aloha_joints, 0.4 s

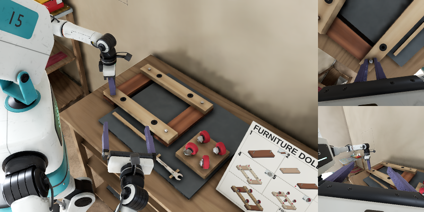R joints 10 57 -8 133 -55 47 -33, 353 -68 255, 15 99 -7, 94 -16 -29, 128. L joints 85 75 -85 121 -91 90 32, 372 334 59, 0 0 -100, -23 -97 0, 22. Torso joints 299. Base. Camera 247 -741 1076, 21 65 -73, 95 -30 1
[1.475, 1.313, -1.485, 2.113, -1.593, 1.575, 0.562, 0.18, 0.182, 0.986, -0.143, 2.317, -0.964, 0.816, -0.582, 1.00, 0.299, 0.000, 0.000, 0.000]

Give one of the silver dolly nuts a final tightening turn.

[1.475, 1.313, -1.485, 2.112, -1.592, 1.575, 0.562, 0.08, 0.182, 0.986, -0.143, 2.317, -0.964, 0.816, -0.582, 1.00, 0.299, 0.000, 0.000, 0.000]
